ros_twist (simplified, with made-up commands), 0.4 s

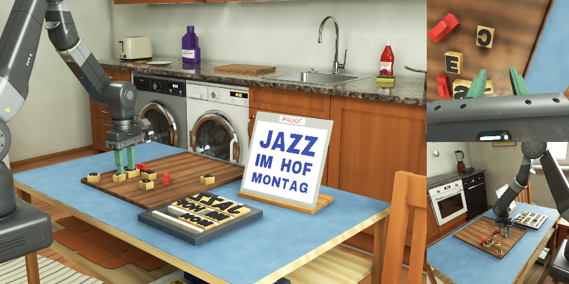R 498 31 66, 0 -1 -100, -96 -27 0, 41. Base. Camera -381 -1232 530, 68 69 -25, 71 -71 -1

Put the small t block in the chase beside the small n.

twist: {linear: {x: 0.030, y: 0.151, z: -0.016}, angular: {x: -0.01, y: 0.01, z: 0.14}}
gripper: {position: 0.041}
cmd_vel: {linear: {x: 0.000, y: 0.000}, angular: {z: 0.000}}
